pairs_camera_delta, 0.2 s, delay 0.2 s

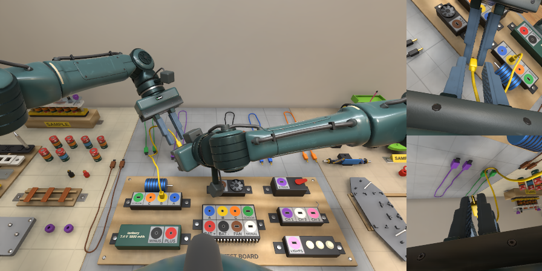R -53 37 521, -47 6 88, -79 42 -45, 10. L -72 6 522, 45 89 7, -78 43 -45, 24. Base. Head 0 43. Camera 1294, 0 -73 -68

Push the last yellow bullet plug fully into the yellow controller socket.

R: position x=+0 y=+0 z=-1 rotation rx=+0.1 ry=+0.0 rz=+0.0 grip=-10 | L: position x=+1 y=+9 z=+5 rotation rx=-0.3 ry=+0.5 rz=-0.5
